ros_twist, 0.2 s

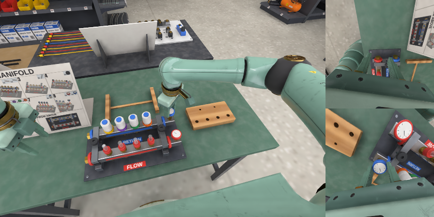R 459 -130 134, 0 0 -100, -70 72 0, 38. L 371 301 222, 0 1 -100, 96 -27 0, 47. Base. Camera 106 -17 631, 59 -14 -79, -23 -97 0

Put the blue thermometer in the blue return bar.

right_twist: {linear: {x: 0.002, y: 0.001, z: -0.052}, angular: {x: 0.00, y: 0.00, z: 0.00}}
right_gripper: {position: 0.001}
left_twist: {linear: {x: 0.000, y: 0.000, z: 0.000}, angular: {x: 0.00, y: 0.00, z: 0.00}}
left_gripper: {position: 0.047}
cmd_vel: {linear: {x: 0.000, y: 0.000}, angular: {z: 0.00}}
